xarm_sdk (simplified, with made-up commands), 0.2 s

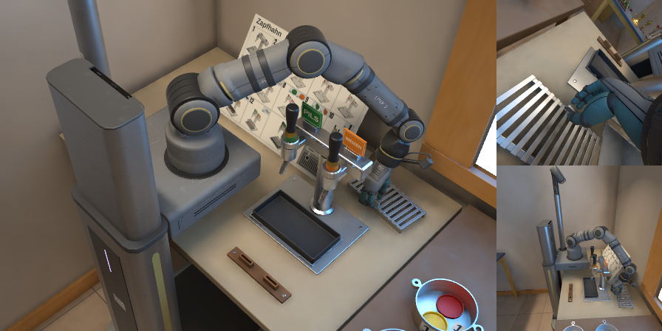R 362 -313 40, 20 -2 -98, -97 13 -20, 16, tips 13 25 104, 20 53 106, 5 54 105. Base. Camera -542 -775 1198, 48 48 -73, 72 -70 1
arm.set_servo_cartesian([362.1, -312.5, 40.5, -168.5, 0.1, -97.7])
arm.set_gripper_position(164)
arm.move_thumb(12.7, 25.4, 104.4)
arm.move_index(19.9, 53.3, 105.5)
arm.move_middle(5.5, 53.7, 105.3)
base.move(0.0, 0.0, 0.0)

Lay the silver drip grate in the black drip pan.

arm.set_servo_cartesian([362.7, -311.9, 29.1, -168.4, 0.1, -97.7])
arm.set_gripper_position(169)
arm.move_thumb(12.9, 25.0, 104.5)
arm.move_index(19.9, 53.5, 105.6)
arm.move_middle(5.5, 53.9, 105.4)
